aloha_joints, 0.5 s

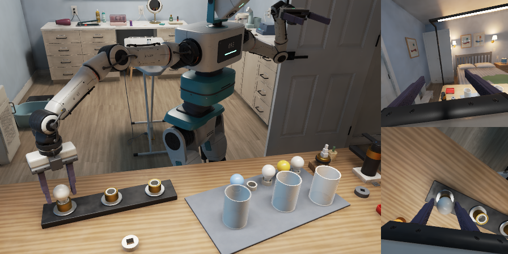R joints 25 104 -101 41 -17 63 111, 39 -824 86, 0 0 -100, 28 96 0, 64. L joints 43 55 14 143 -104 75 30, 424 203 536, 84 -53 -7, -53 -84 3, 128. Torso joints 388. Base. Camera 800 -1173 735, -52 71 -48, 80 60 2
[0.757, 0.952, 0.251, 2.489, -1.811, 1.303, 0.523, 1.00, 0.439, 1.817, -1.760, 0.713, -0.290, 1.101, 1.944, 0.50, 0.388, 0.000, 0.000, 0.000]

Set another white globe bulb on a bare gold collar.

[0.757, 0.952, 0.251, 2.489, -1.811, 1.303, 0.524, 1.00, 0.568, 1.825, -1.800, 0.714, -0.386, 1.112, 0.997, 0.50, 0.388, 0.000, 0.000, 0.000]
